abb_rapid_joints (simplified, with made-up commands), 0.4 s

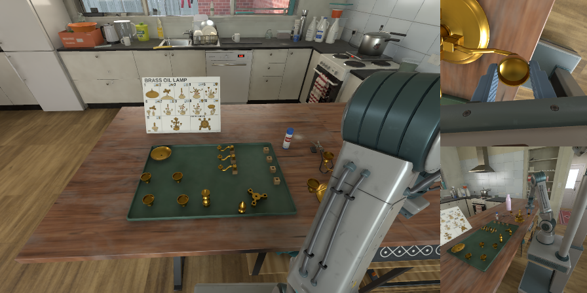R joints 12 18 -47 117 20 51 -5, 321 -327 1012, 4 1 -100, -91 -41 -4, 40. Torso joints 521. Base. Camera 8 149 1542, 76 0 -65, -1 -100 0
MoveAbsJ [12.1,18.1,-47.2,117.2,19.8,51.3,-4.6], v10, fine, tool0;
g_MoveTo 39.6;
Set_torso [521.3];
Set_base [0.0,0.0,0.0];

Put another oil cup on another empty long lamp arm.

MoveAbsJ [12.8,18.8,-46.6,117.7,20.8,50.3,-5.3], v20, fine, tool0;
g_MoveTo 29.6;
